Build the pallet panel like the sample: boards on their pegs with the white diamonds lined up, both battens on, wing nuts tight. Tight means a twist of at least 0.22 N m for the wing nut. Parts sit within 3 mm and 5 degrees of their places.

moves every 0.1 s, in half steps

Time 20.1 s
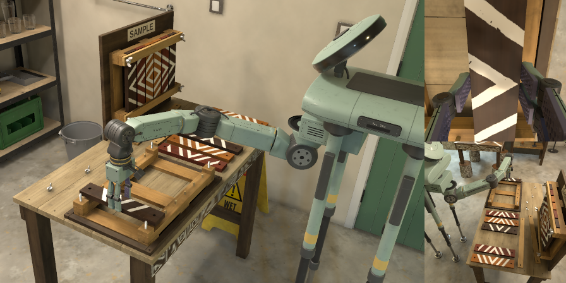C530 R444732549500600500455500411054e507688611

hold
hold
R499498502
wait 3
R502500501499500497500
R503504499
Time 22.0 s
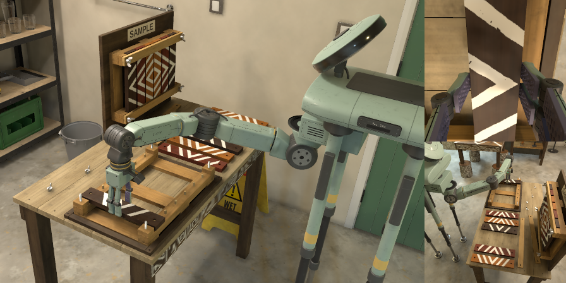C530 R444736549500600500455500411059e507690612

hold
hold
hold
R504476509500508500500
R511454525501520503500
R526452559502550508500
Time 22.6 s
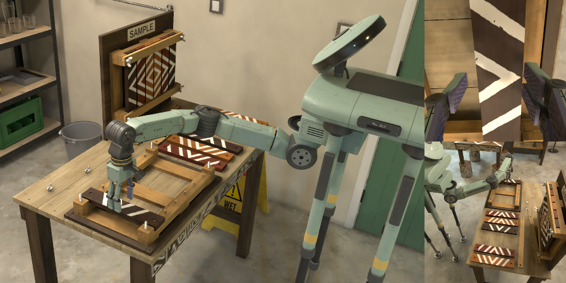C530 R445732551500600500448500414064e508688615

R540464593502578513500
R549474615501592514500e538478632
R552482617500596516500
R553486619497600517500
R550488616494596518500
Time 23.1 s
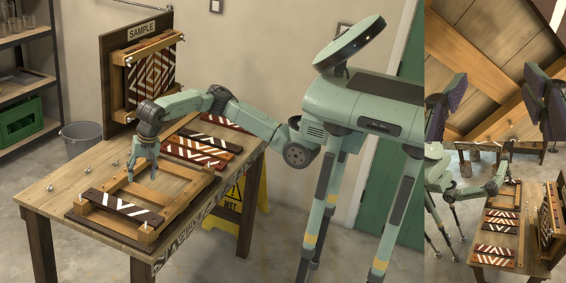C530 R458725579486599506403488478064e519681647

R551488618491598520500
R552490617488594521500
R552490617485594521500
R552490617482594522500e596494585
R551488618481596524500e604500580
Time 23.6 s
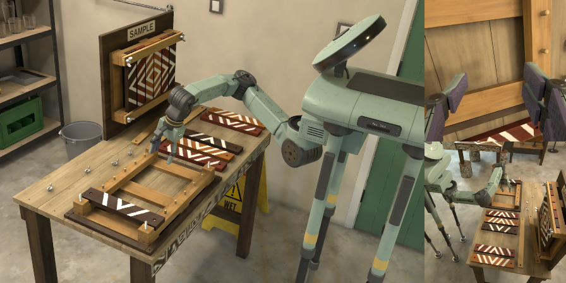C530 R472722611473596512427472563064e544676674

R549488617479592525500
R551488618475592527500
R550488616475590527500
R550490616474590529500
R546490606472582528500e613528536
